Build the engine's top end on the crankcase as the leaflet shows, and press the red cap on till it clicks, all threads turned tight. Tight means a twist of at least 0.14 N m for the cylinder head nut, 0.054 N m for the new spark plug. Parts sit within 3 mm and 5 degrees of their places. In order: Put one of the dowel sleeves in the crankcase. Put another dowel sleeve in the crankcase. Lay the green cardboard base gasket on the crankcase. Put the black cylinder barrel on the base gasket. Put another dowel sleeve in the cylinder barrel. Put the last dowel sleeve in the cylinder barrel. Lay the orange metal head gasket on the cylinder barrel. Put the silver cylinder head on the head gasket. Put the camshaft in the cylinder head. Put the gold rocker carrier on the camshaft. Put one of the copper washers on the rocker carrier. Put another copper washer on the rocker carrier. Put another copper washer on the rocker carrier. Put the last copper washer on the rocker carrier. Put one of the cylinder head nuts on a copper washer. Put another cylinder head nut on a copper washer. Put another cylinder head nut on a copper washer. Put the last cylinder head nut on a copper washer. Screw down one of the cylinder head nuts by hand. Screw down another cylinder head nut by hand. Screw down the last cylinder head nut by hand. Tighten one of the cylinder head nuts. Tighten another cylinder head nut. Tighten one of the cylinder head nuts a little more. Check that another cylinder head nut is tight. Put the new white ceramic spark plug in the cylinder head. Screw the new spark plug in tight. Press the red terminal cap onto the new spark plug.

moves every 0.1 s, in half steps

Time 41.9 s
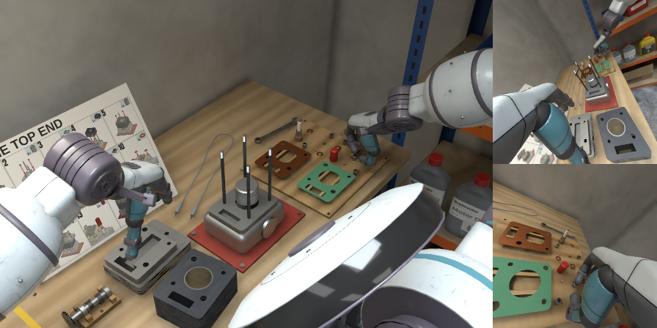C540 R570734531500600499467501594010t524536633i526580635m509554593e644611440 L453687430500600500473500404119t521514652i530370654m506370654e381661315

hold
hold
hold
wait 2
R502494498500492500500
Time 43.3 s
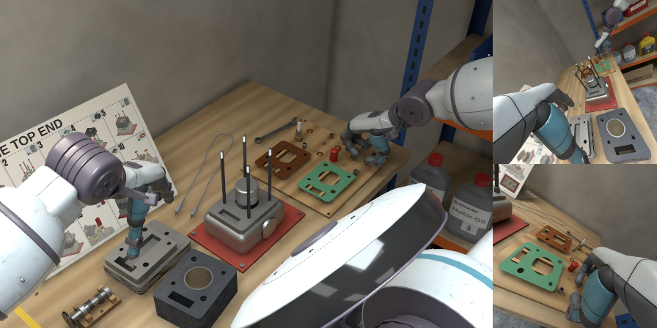C540 R571733526500600500431500572010t524536633i526580635m509554593e655619436 L453687430500600500473500404119t521514652i530370654m506370654e381662315

R499514492498476498500
R499508494500484498500
R500504498
hold
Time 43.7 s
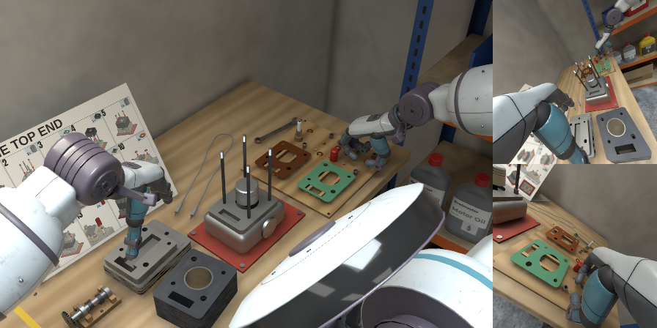C540 R570734525501600500424500565010t524536633i526580635m509554593e660628435 L453687430500600500473500404119t521514652i530370654m506370654e381662315

hold
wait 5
R498502498
R486514490498500500500
R477526484
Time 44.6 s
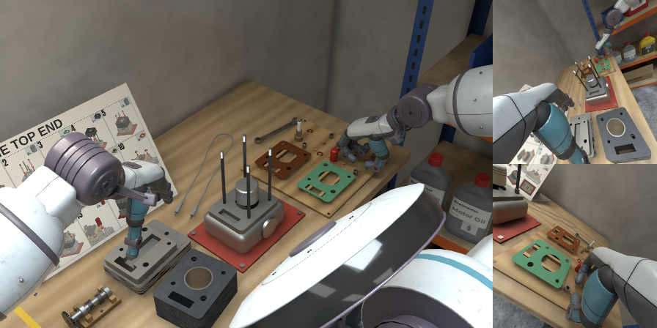C540 R569736524501600500424501565010t524536633i526580635m509554593e660628436 L453687430500600500473500404119t521514652i530370654m506370654e381662315

R481532485
R491528493
hold
hold
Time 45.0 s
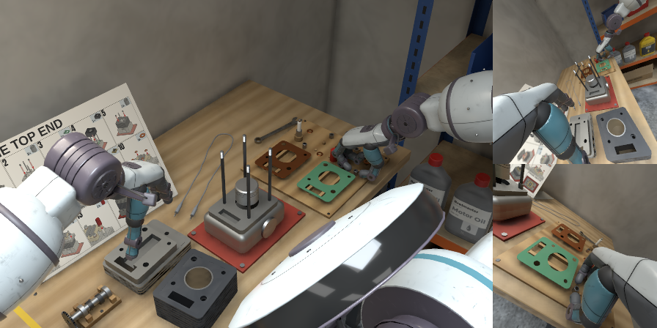C540 R567740522501600499424501565010t524536633i526580635m509554593e658629439 L453687430500600500473500404119t521514652i530370654m506370654e381662315

hold
R500500500
hold
R500504500e496494503
R500506500
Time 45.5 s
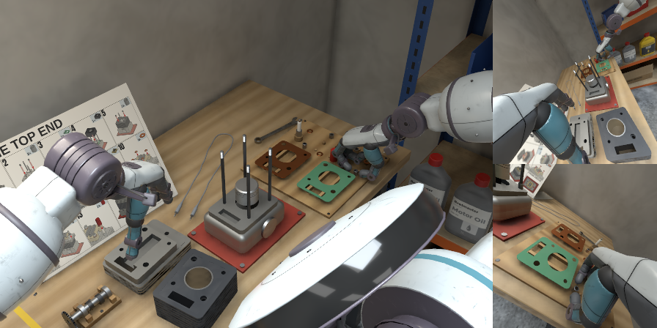C540 R567741522501600499424501565010t524536633i526580635m509554593e658628439 L453687430500600500473500404119t521514652i530370654m506370654e381661315

R500508500
R500510500
R500500500
hold
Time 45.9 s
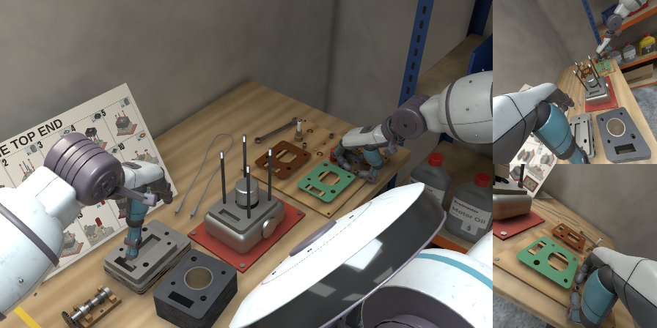C540 R567741522501600500424501565010t524536633i526579635m509554593e657628439 L453687430500600500473500404119t521514652i530370654m506370654e381661315

hold
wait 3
R502500500t500501500i500498500
Rt500504500i501495500
hold
